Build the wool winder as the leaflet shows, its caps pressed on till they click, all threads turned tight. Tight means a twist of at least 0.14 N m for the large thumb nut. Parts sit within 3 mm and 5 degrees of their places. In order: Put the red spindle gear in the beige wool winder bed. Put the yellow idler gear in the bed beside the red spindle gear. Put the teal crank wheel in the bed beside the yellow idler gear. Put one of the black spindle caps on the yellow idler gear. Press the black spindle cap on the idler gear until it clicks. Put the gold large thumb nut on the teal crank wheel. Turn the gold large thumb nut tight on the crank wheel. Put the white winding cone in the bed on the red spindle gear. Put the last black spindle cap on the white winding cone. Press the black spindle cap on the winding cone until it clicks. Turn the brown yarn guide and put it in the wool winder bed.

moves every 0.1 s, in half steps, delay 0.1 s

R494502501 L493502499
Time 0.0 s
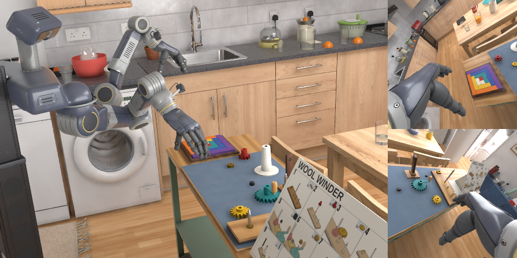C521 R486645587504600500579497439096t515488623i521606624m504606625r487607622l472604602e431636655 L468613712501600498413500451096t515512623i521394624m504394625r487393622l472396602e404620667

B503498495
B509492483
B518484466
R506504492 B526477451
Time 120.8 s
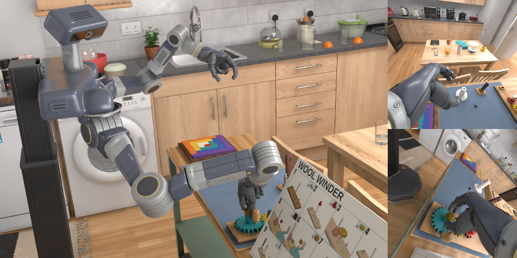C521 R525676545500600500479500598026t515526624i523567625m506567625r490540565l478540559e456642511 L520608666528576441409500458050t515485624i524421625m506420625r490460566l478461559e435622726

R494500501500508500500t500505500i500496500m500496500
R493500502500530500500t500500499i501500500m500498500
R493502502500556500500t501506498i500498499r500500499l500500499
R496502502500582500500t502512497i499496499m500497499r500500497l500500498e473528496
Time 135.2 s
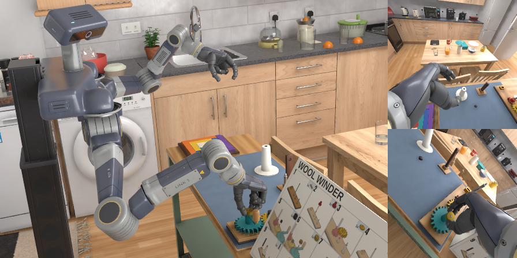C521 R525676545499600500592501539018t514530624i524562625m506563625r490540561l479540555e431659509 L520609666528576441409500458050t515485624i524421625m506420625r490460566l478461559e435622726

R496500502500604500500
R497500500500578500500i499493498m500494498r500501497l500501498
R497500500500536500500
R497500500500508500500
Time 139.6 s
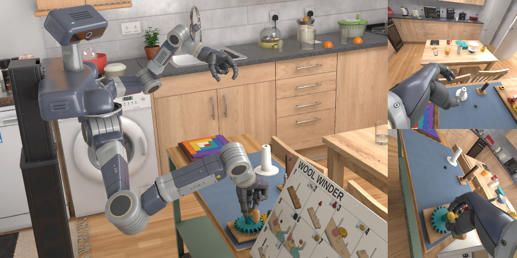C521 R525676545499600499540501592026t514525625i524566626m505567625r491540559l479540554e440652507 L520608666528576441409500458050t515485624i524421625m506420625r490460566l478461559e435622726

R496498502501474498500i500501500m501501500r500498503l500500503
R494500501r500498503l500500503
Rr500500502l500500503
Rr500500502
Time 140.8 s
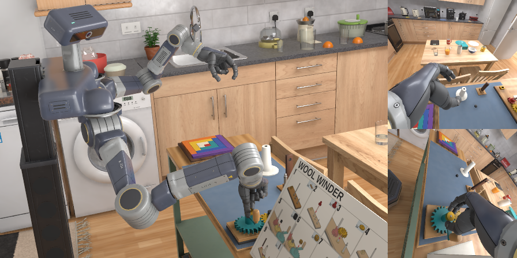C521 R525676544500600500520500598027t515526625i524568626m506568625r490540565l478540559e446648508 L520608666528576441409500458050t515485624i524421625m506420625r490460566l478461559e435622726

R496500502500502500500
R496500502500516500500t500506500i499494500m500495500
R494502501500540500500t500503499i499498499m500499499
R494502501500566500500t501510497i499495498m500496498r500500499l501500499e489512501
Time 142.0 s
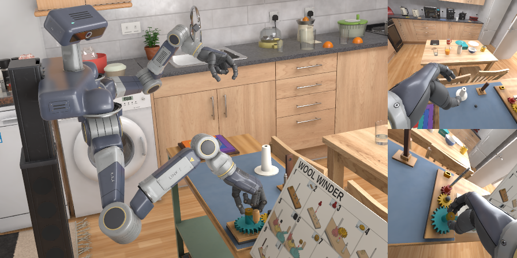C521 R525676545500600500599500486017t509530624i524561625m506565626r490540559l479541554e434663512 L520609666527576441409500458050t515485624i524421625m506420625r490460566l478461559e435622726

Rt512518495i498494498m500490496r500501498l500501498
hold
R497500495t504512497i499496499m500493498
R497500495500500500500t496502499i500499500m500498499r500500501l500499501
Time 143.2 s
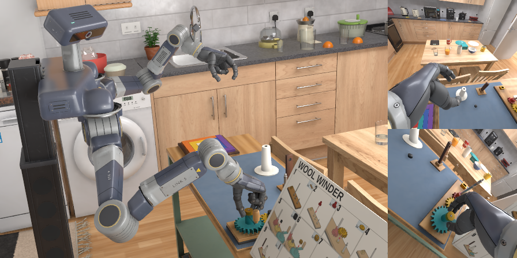C521 R525677545499600499586501550026t510526625i524565625m507568626r490541559l478540553e432659509 L520609666528576441409500458050t515485624i524421625m506420625r490460566l478461559e435622726

R496500499500432500500t501499500i500501500r500500502l500500502
R494500501500462500500t503500500m500499500r500500504l501499504
Ri500501500
R494500501t503500499r500500504l501499504
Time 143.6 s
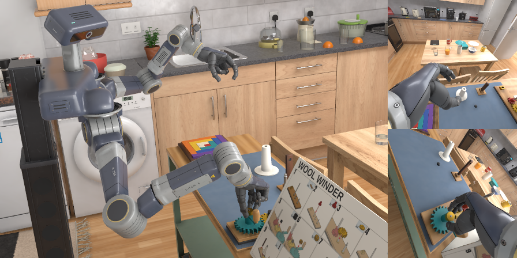C521 R525676545499600500561501579026t512526625i524566625m507568626r490541561l478540556e437655508 L520609666527576441409500458050t515485624i524421625m506420625r490460566l478461559e435622726

Ri499501500l500500502
Rt501500500l500500502
Rt501501500i500499500m500497499r500500502
Rt501504500i500496500m500494499
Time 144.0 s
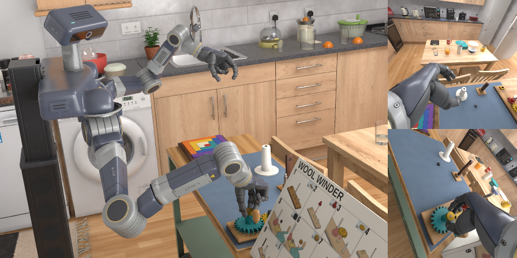C521 R525676545500600500561501579026t514526624i523567625m507567626r490541565l479539559e437655508 L520608666528576441409500458050t515485624i524421625m506420625r490460566l478461559e435622726

Rt501504500
Rt500504500i500496500m500498500
R494500501500502500500t501500500i500499500
Rt501509498i499496499m499495498r500500499l500500499e533486504
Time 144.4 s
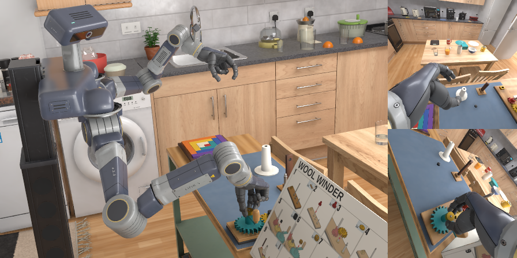C521 R525676545500600500561501579021t515528624i524564626m507564626r490540566l479539559e437655508 L520609666528576441409500458050t515485624i524421625m506420625r490460566l478461559e435622726

Rt502518494i499492497m499490496r500500497l500500497
R496500499501514498500t502524492i498489496m499488495l501500497
R496500499501534498500t502518494i499491497m500491496r500500497
R496500502500554500500t501515496i499492498m500491497r500500497l501501498
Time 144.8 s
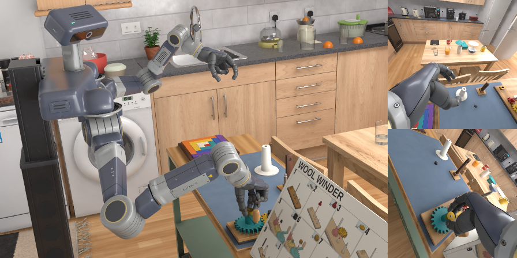C521 R525676545500600500568500574017t514530624i524563625m506563625r490540563l479539557e436656508 L520609666527576441409500458050t515485624i524421625m506420625r490460566l478461559e435622726

R497500500500568500500t503516496l500500498e513504506
R497500500500576500500t506518495i498492498m499489496r500500497l500500498
R496502499500578500500t509522493m499487495r500500497l500500498
R496502499500576500500t511523492i497490496m499487494l500501498
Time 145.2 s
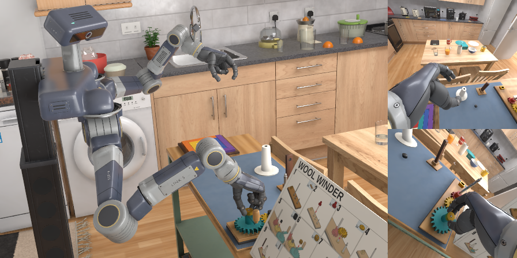C521 R525676545500600499595500530016t509531624i524562625m506562625r491540560l479540554e431659509 L520609666528576441409500458050t515485624i524421625m506420625r490460566l478461559e435622726

R495500503502574501500t512522492m500489495r499501497l500501498
R495500506502554501500i497487495e558492514
R495500509500522500500t513520493i498486495m500494497l500501499e549486507
R495500509500504500500
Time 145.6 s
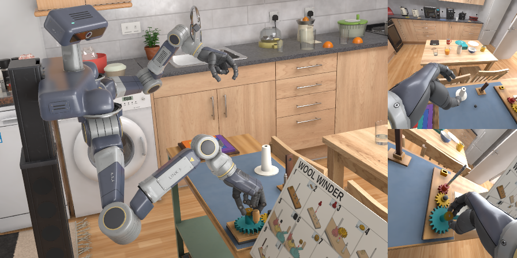C521 R525676544500600500599500486013t508532623i524563625m506558624r490541557l478541552e433662511 L520608665527576441409500458050t515485624i524421625m506420625r490460566l478461559e435622726

Rt515521492r500502499l500501499
Rt513519494i497488496m500495498r500501499
Rt506509498i498494498m500498499
R495500509502496501500t499500500i500501500m500501500r500499501l500499501
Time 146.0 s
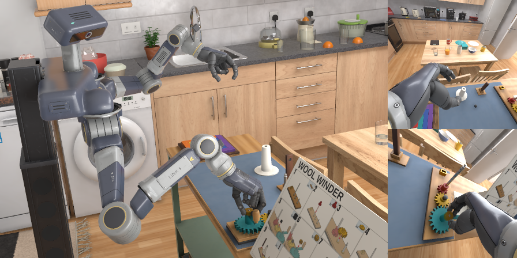C521 R525676544500600500599500485014t509532623i524563625m506559624r490542556l478542551e433661511 L520608665527576441409500458050t515485624i524421625m506420625r490460566l478461559e435622726

R495500509502482501500t500498500i500502500m500502500r500499501
R495502506502464501500t501497500i500503500m500502500
R493502505502440501500t501497500i500504500m500502500
R495502503502416501500i500502500
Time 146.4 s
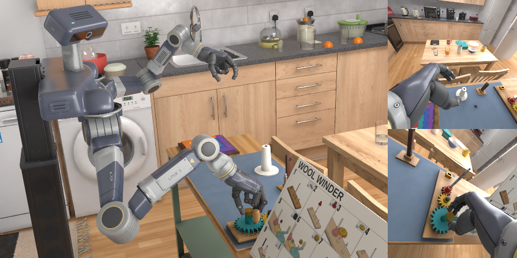C521 R525676545500600500600500504021t508528623i524566625m506563625r490541557l478541552e432661511 L520609666528576441409500458050t515485624i524421625m506420625r490460566l478461559e435622726

R496502499500406500500t501499500m500500499
R496500499500404500500
R494500501501432498500e559464497
R494498501501472498500
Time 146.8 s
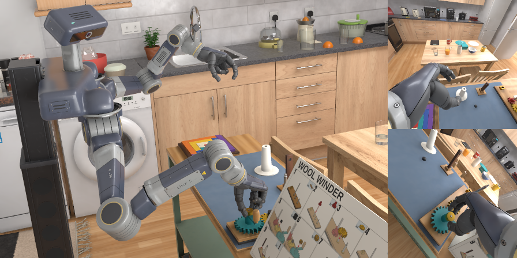C521 R525676545499600500575501566023t508527623i524567625m506564624r490541557l478541552e433657508 L520608666528576441409500458050t515485624i524421625m506420625r490460566l478461559e435622726

R494500501
hold
Rt506501501i499499500m501503501r500499504l501499504
Rt506504501i499496500r500499509l501498508
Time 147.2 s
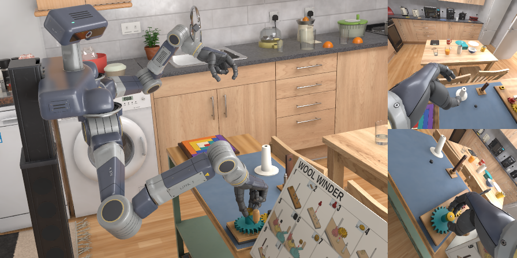C521 R525676545500600500571500570024t510527624i524567625m506565624r490541558l478540553e434655507 L520609666528576441409500458050t515485624i524421625m506420625r490460566l478461559e435622726

R496502499t505504501
Rt502500500i500496500
Rt502502499i500499500
R497500500500502500500t502511497i499495499m500496499r500500499l500500499
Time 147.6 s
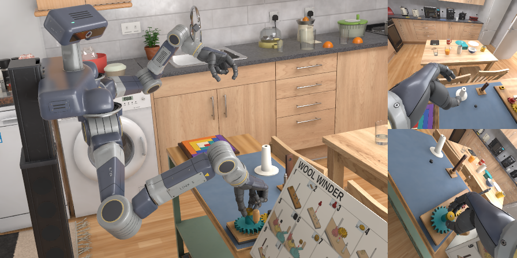C521 R525676545500600500572500570022t514528625i524564626m507567625r490540566l479539560e434655507 L520608666528576441409500458050t515485624i524421625m506420625r490460566l478461559e435622726

Rt502521494i499492497m499492497r500500497l501500497
R497500500500514500500t502525492i498489496m499490496
R496500502500534500500i498489496r500500497l501501497
R497500500501554498500i498488496r500500497l501501497
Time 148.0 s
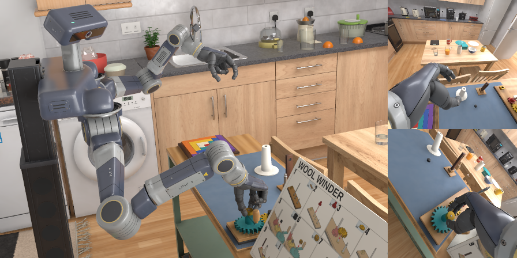C521 R525676545499600500580501560017t512531624i524563625m506564624r490540563l479539557e433656508 L520608666528576441409500458050t515485624i524421625m506420625r490460566l478461559e435622726

R497500500501570498500t505523492m500491497
R498500499500572500500r500500497l500500498
R500500497500564500500t510523492i498490497l500500498e541496507
R497500500500560500500t512523492r500501497l500500498
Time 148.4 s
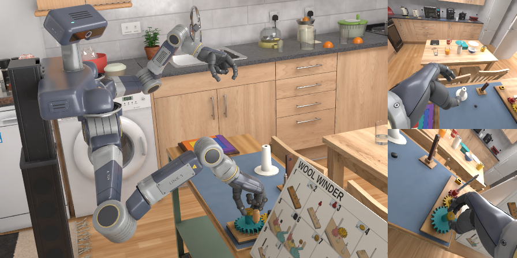C521 R525677545499600500598501521016t507532623i524562625m506564624r490540560l479540554e430659509 L520609666528576441409500458050t515485624i524421625m506420625r490460566l478461559e435622726

R496500502498558499500
R497500500498542499500t514523492l500501498
hold
R497500497500506500500t514523492m499490496r500501499
